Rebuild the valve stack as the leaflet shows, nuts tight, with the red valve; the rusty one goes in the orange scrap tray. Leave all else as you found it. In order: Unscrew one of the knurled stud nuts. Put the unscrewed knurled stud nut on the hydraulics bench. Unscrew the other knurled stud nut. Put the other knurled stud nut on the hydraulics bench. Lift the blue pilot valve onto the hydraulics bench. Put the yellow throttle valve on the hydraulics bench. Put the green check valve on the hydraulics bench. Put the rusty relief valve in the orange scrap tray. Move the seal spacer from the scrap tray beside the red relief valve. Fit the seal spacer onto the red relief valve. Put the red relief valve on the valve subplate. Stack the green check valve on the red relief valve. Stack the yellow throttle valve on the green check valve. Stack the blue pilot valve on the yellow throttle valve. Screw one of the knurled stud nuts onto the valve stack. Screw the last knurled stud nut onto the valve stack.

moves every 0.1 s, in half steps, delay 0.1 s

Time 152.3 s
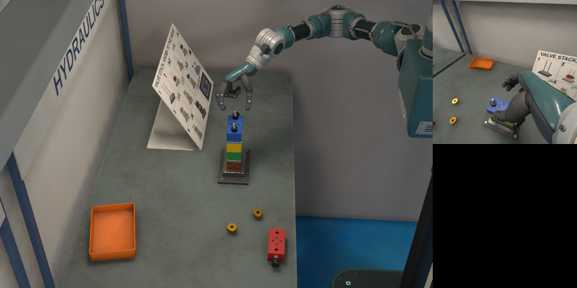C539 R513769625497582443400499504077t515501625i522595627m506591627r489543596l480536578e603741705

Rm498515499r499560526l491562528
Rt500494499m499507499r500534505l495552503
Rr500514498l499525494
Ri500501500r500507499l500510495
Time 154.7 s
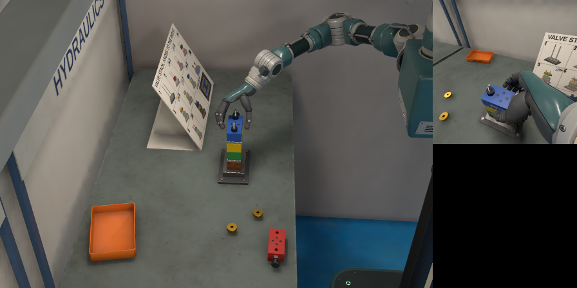C539 R512788625497582443400499504060t515509625i521585626m504584625r488585622l473586609e604747704

R503498497t500504500i500495500m500495500r500495500l500496500
Rt500504500i500495500m500495500r500495500l500496500
Rt500504500i500495500m500495500r500495500l500496500
Rt500504500i500495500m500495500r500495500l500496500
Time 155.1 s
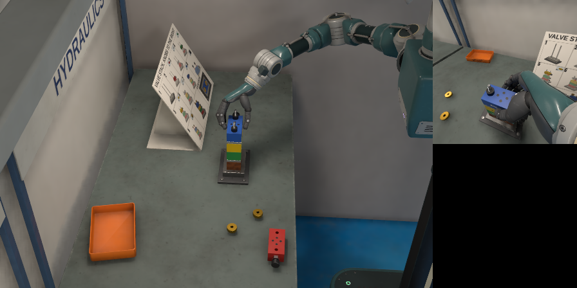C539 R512788625498582443400501504048t515515625i521578626m504577625r488578622l473580609e604747704

Rt500504500i500499500m500499500r500495500l500496500
Rt500507499i500496499m500498499r500494500l500495500
Rt502525494i499487497m500493498r500497499l500495500
Rt504540486i499478494m500488496r500494498
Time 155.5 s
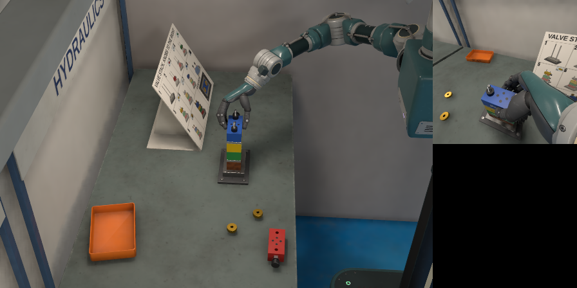C539 R512788625498582443400501504043t515517625i521575626m504575626r488574622l473575609e604747704

R503496497t504544482i499475493m500487496r500493498
R501490499t504544482i500474493m500485496l500498500
R501478499
R501454499
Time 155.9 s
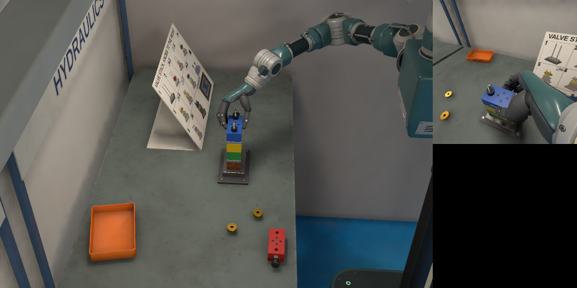C539 R512787625499582443400501504040t515520624i521574625m503574625r487573622l472573609e604747704

R503426497i499474492m501485495l500497500
R504398498
R507392498
R520408496
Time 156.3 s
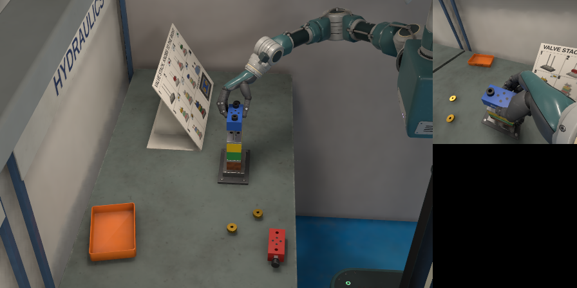C539 R513771625498582443400500504040t515520624i520574625m503574625r487573622l472572610e603741705

R538440493e514472515
R566472492e535482523
R589496490e553492528
R594530490e560500529
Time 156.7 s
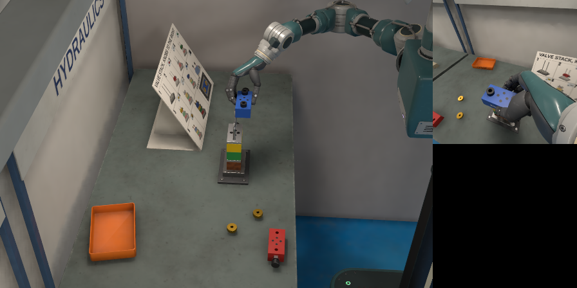C539 R522764624498582443400500504040t515520624i520574625m503574625r487573622l472572610e606738707

R582558489e555510522
R558584492t504544481l501497499e543518514
R541596493500498500500e534526506
R532602497e528532501
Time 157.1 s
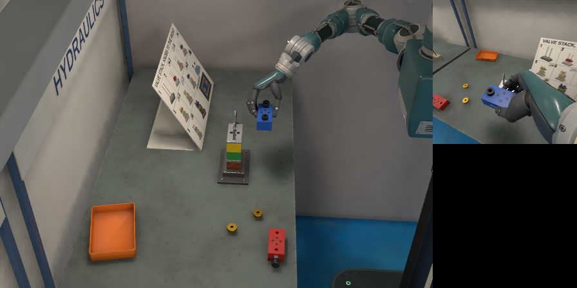C539 R537780622498582443400500504040t516519624i520574625m503574625r487573621l472571609e618741712

R534602495501500501500e524530500
R535600496
R532598497
R527594497
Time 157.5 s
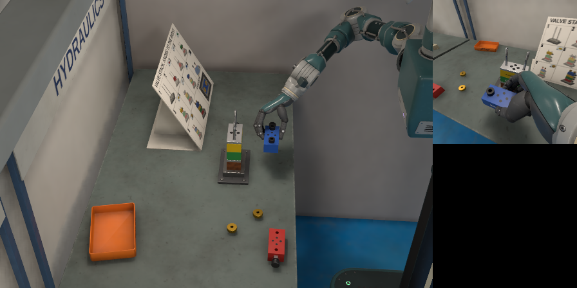C539 R542799622497582443400500504040t516519624i520574625m503574625r487573621l472571609e622746711

R518588497
R510580498
R504570498t503544481r501494499
R503552500
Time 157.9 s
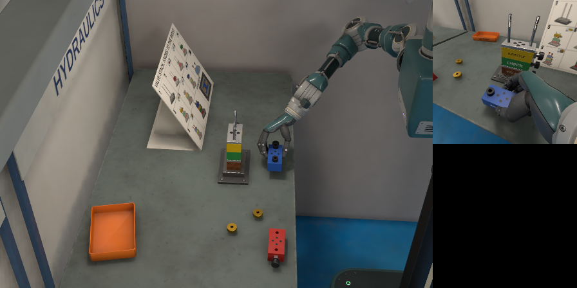C539 R545818622497582443400500504040t516519624i520574625m503574625r487573621l472571609e624755709

R503532500
R501512499
R501500499
hold
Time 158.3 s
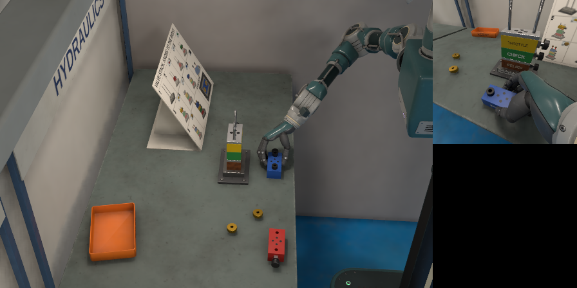C539 R545825622497582443400499504040t515519624i520574625m503573625r487572622l472571609e625760707

hold
hold
Rt502545482
hold
R503500500500500500500
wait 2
R503502497t501535488i500480495m501489497r500495499l501498500
Rt500513498i500493499m500496499r500498500l500499500
R503500497t500499500i500501500m500501500r500501500l500501500
Rt500499500i500501500m500501500r500502500l500502500
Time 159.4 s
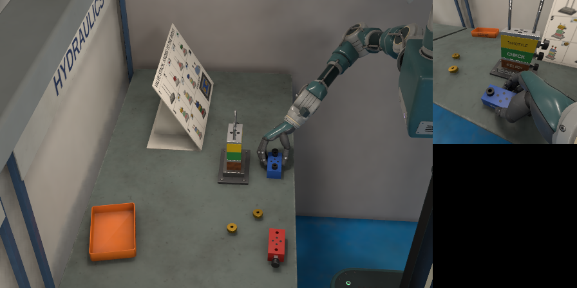C539 R545825622497582443400499504042t516517625i521575625m504574625r487573622l473571609e625760707

Rt500499500i500502500m500502500r500502500l500502500
R503498497t500499500i500502500m500502500r500503500l500503500
R503488497t499495499i500505500m500506500r500505500l500507500
R503474497t499491500i500511500m500510500r500510500l500511500
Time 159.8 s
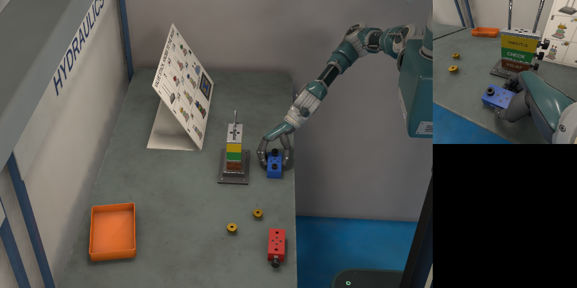C539 R545825622497582443400499504046t516516624i521577625m504577625r487576622l473574609e625760707

R501454499m500509500r500509500l500510501
R501436499i500504500m500504500e495462514
R499424499t500499500i500499500l500503500e494456516
R494420498l500502499e492456515
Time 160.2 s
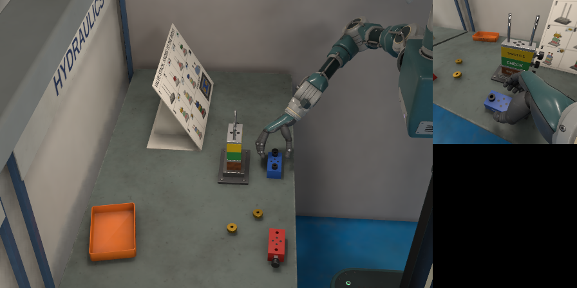C539 R545815622497582443400499504064t515507625i521587625m504586625r487585622l473586610e624756709

R486412498t500501500
R477402499l500501500
R472396499
R473394497
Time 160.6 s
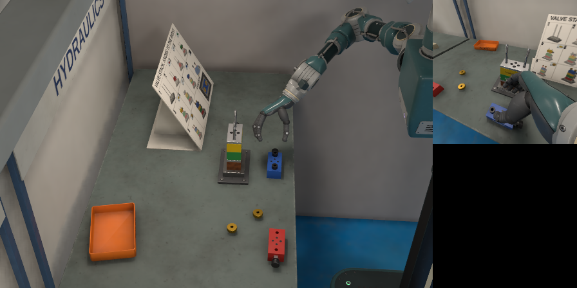C539 R541796622497582443400499504063t515508624i521585625m504585625r487586622l473588609e622747711

R473396497
R472396499
R469400499
R465408501e471468496
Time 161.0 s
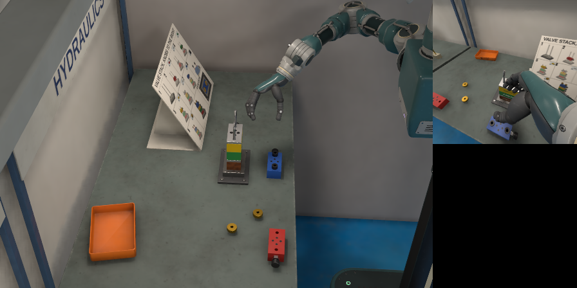C539 R535775622497582443400499504062t515508624i521585625m504585625r487586622l473588609e618741712

R458436503
R448464502
R431490503
R418502505
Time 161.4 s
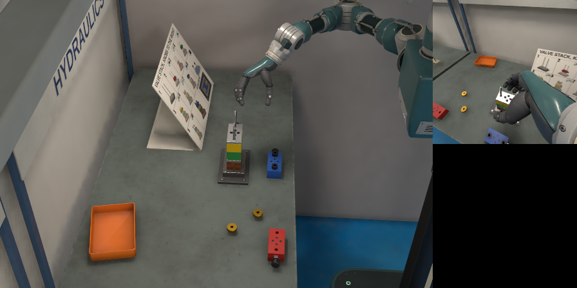C539 R526764623498582443400500504062t515508624i521585625m504585625r487586622l473588609e611737710

R431522506
R455538503
R482566500
R496586499
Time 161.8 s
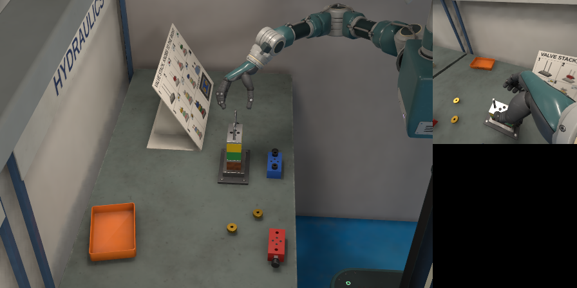C539 R513769624498582443400500504062t515508624i521585625m504585625r487586622l473588609e603740705

R501600499e507532495
R501598499
R501582499
R503566497
